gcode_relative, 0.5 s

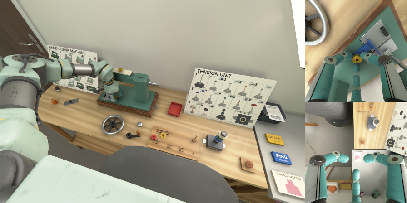R 304 -348 397, 0 0 -100, 86 -51 0, 40, tips 0 -28 133, 24 14 133, -24 14 133. L 545 400 85, 11 3 -99, 26 96 6, 25, tips 0 21 146, 16 -10 146, -19 -10 146. Base. Head 16 51. Camera 98 21 690, 61 17 -77, 27 -96 0

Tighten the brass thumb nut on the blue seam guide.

T1 G91 G1 X-0.3 Y-0.1 Z0.0 A0.0 B0.0 C0.0 S40.3
T2 G91 G1 X0.4 Y-0.4 Z0.0 A-7.3 B1.5 C52.8 S19.6
T2 M100 (thumb) 0.0 -3.9 0.2
T2 M100 (index) -2.5 2.8 0.0
T2 M100 (middle) 4.8 1.9 0.1
